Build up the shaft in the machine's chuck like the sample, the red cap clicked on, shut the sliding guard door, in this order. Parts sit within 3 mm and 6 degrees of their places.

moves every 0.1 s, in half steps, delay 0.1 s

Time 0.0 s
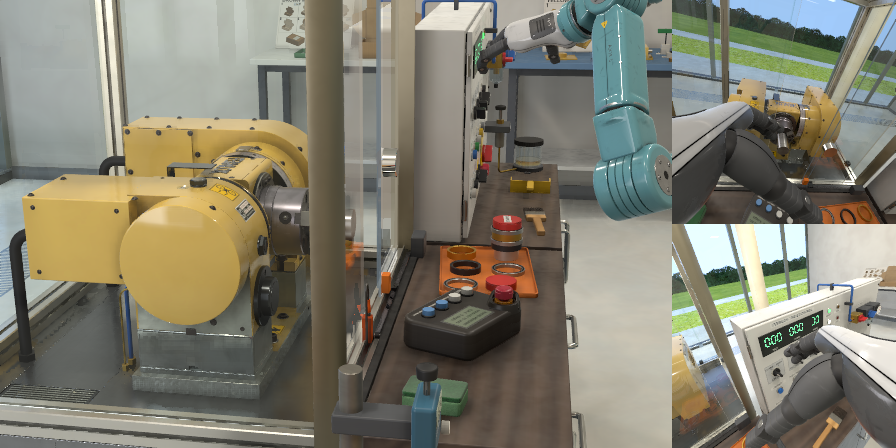C517 R636561806428565474462494592096t515488623i521606624m504606625e724584822 L576561670499560580600496504096t515512623i521394624m504394625e604593592

hold
B501502504
B503508515
B505517530
B507525543
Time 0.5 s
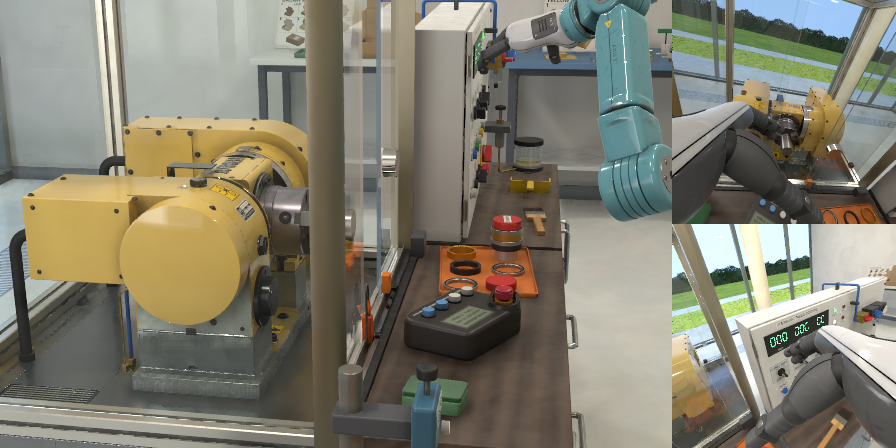C517 R631561803429564472459494591096t515488623i521606624m504606625e720584821 L575560665496560580600497507096t515512623i521394624m504394625e605593589

B509531554
B510535563
B510538568
B510539570
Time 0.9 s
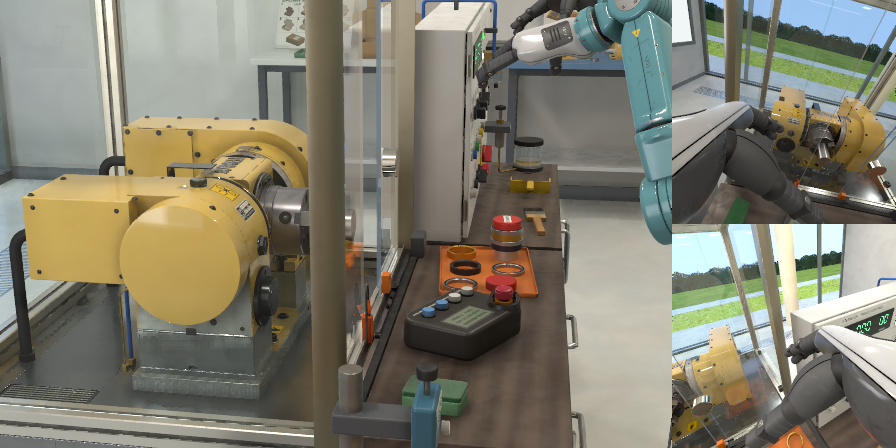C517 R600561777435565460443494582096t515488623i521606624m504606625e689584812 L570561632482560578597496525096t515512623i521394624m504394625e612593565

B510539569
B510536565
B509531557
B507526547
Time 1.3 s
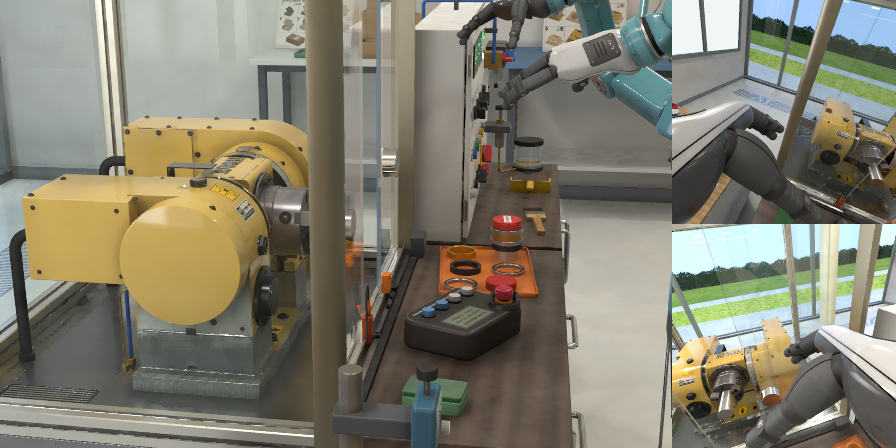C517 R571561740445565447427494569096t515488623i521606624m504606625e650584793 L572561592467560573590496544096t515512623i521394624m504394625e627593535

B505519535
B504511521
hold
hold
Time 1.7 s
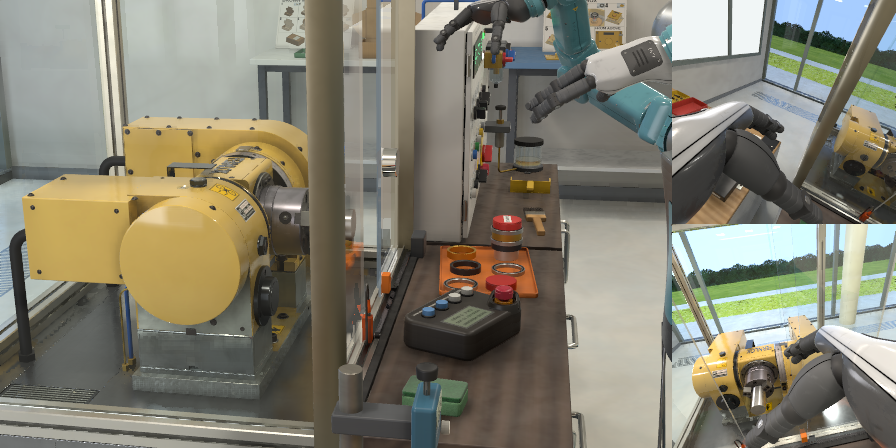C517 R561561722450565443421494562096t515488623i521606624m504606625e631584780 L576561574460560569585496552096t515512623i521394624m504394625e638593521

hold
hold
hold
hold
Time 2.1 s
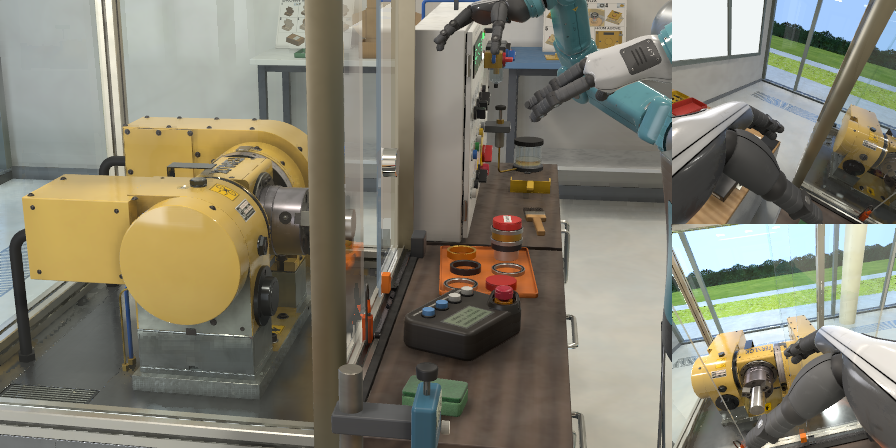C517 R562561724450565443422494562096t515488623i521606624m504606625e631584780 L576561576460560569585496552096t515512623i521394624m504394625e638593521

hold
hold
R501520507501502499500t500501500i500499500m500499500
R502542518501504496500t500506501i500494501m500493500
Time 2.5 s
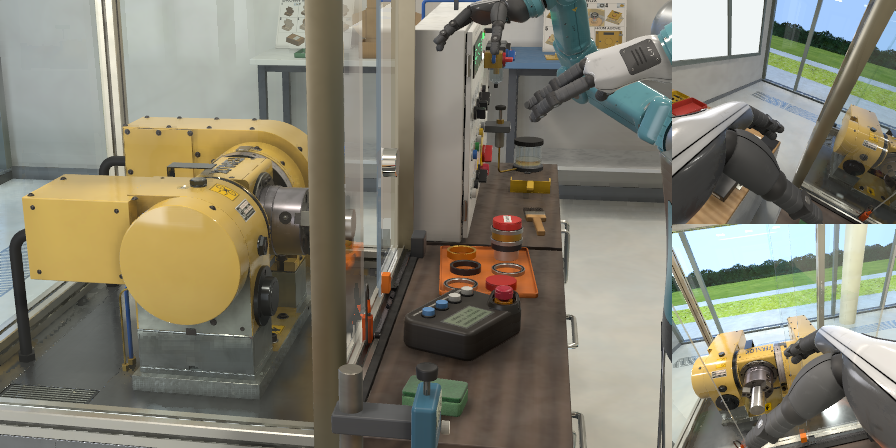C517 R562561724450565443422494562096t515488623i521606624m504606625e631584780 L576561575460560569585496552096t515512623i521394624m504394625e638593521

R505566532504512487500t500511501i500493501m500488500
R506582540507520482500t500508501i500493501
R506592542510524476500t500506500i500494500m500495500
R505594544511526474500t500503500i500498500
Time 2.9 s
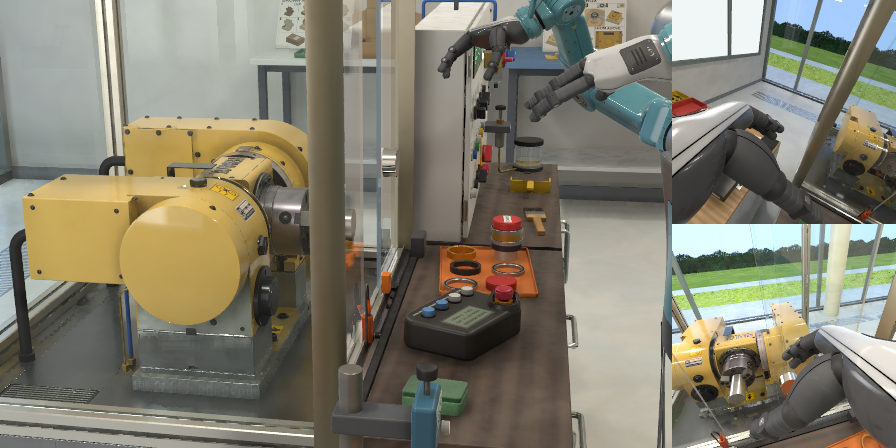C517 R563576731451571450428499570084t515498624i521598626m504595625e636589783 L576561575460560569585496552096t515512623i521394624m504394625e638593521

R505596547511528474500t500511501i500494501m500497500
R505596547511528474500t500503500i500499500m500499500
R505596547511526474500t500499500
R505596547511526474500
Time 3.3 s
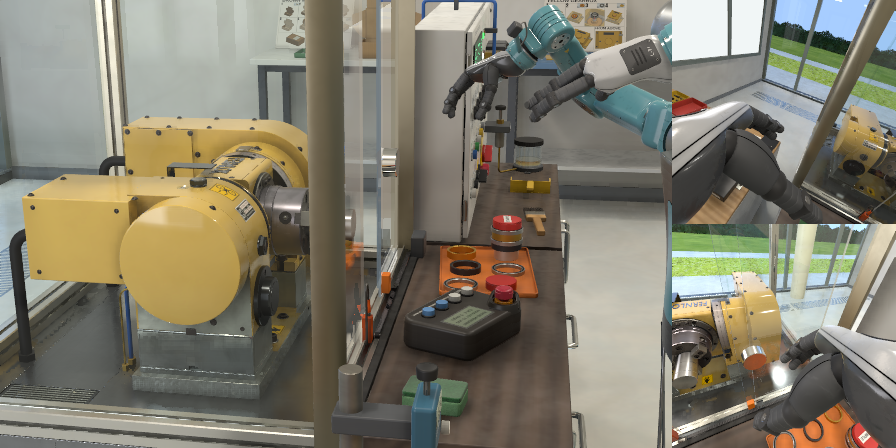C517 R564597741457583466444505583074t515504625i521593626m504593625e639593785 L576561575460560569585496552096t515512623i521394624m504394625e638593521

R505596547510528473500
R505596547510528473500t500498500
R505598547511526474500e496514499
R503598545511526474500
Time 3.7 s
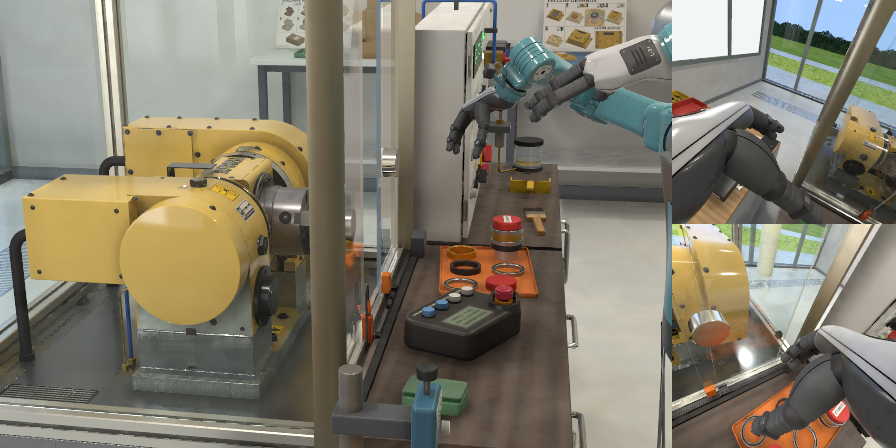C517 R566618752469593479463508592079t515500625i521594625m504594625e639598786 L576561575460560569585496552096t515512623i521394624m504394625e638593521

R503596545511526474500
R503598545511528474500
R502598544511528474500
R503600542511526474500
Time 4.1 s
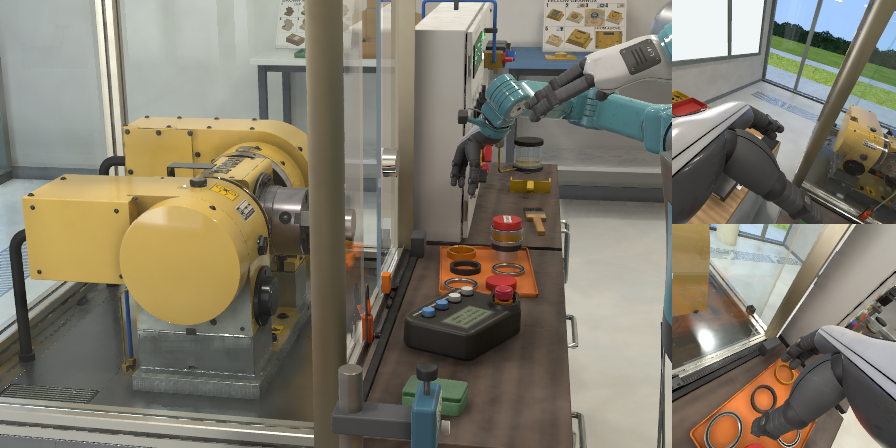C517 R567639762484598491483506598079t515500625i521594625m504594625e637602785 L576561575460560569585496552096t515512623i521394624m504394625e638593521

R502600541511524477500
R503600540510520482500
R503598534506512489500
R505594530
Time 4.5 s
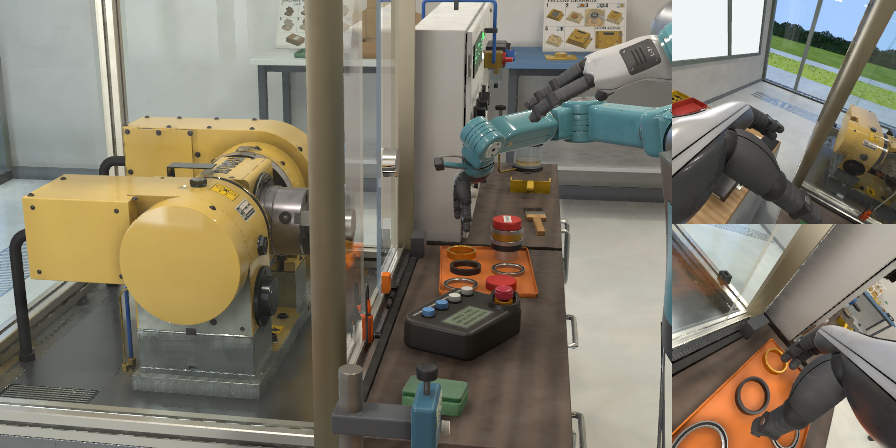C517 R568661771499600500500500600079t515500625i521594625m504594625e632608783 L576561575460560569585496552096t515512623i521394624m504394625e638593521

R503574520
R502550510500500500500
R500524503
R500508500
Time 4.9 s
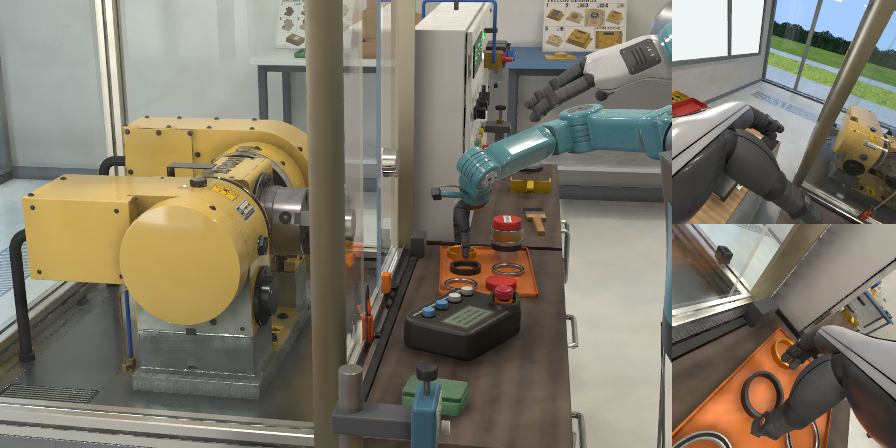C517 R569675775501600500501500600079t515500625i521594625m504594625e632613782 L576561576460560569585496552096t515512623i521394624m504394625e638593521

hold
hold
R500500500500494500500
R500500500500486500500
R500500500500476500500
